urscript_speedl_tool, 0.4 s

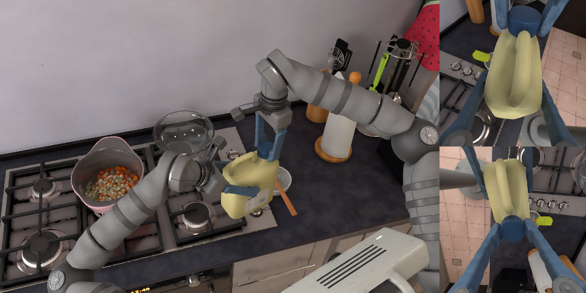R 128 785 720, 0 100 0, -52 0 85, 43. L 67 866 682, 67 62 41, 52 0 -86, 86. Camera 1122, 0 73 68, 100 0 0

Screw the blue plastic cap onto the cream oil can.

speedl(in_tool([0.000, 0.000, 0.000, 0.00, 0.00, -0.01]), a=5) # right
rq_move(179) # right
speedl(in_tool([0.000, 0.000, 0.000, 0.00, 0.00, 0.00]), a=5) # left
rq_move(88) # left
